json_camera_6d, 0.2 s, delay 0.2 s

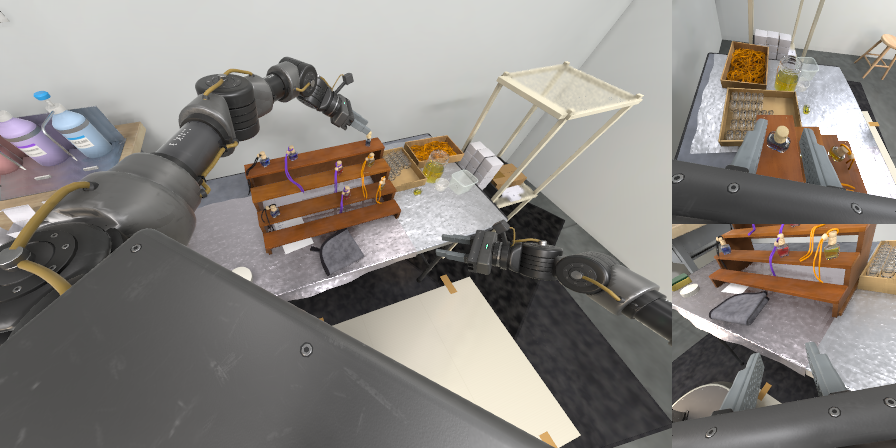R 314 62 653, -75 -11 65, 53 -70 49, 48. L 99 -332 762, 82 26 51, 9 82 -57, 38. Camera 696, 0 -57 -82
{"right": {"position": [0.314, 0.062, 0.653], "rotation": [-0.400, -0.708, -0.582, 0.526, -0.698, 0.486], "gripper": 0.048}, "left": {"position": [0.099, -0.332, 0.762], "rotation": [0.568, -0.508, -0.647, 0.089, 0.820, -0.566], "gripper": 0.038}}

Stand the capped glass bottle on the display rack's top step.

{"right": {"position": [0.314, 0.062, 0.653], "rotation": [-0.401, -0.707, -0.582, 0.526, -0.698, 0.486], "gripper": 0.048}, "left": {"position": [0.048, -0.363, 0.708], "rotation": [0.567, -0.508, -0.648, 0.091, 0.820, -0.564], "gripper": 0.046}}
